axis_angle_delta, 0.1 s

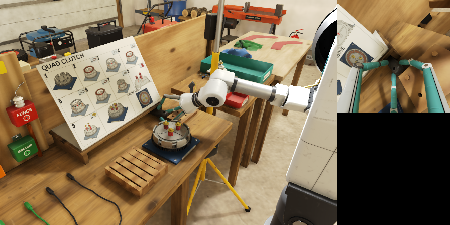R 588 -306 12, 81 -2 -58, -57 -20 -80, 38, tips 0 -25 199, 22 13 200, -23 14 199. Base. Camera 59 414 591, 48 -69 -54, -82 -57 0

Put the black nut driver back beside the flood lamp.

position: -0.3 0.0 0.5; gripper: 4.2; thumb: 0.0 -0.3 0.1; index: 0.2 0.1 0.0; middle: -0.1 0.0 0.1
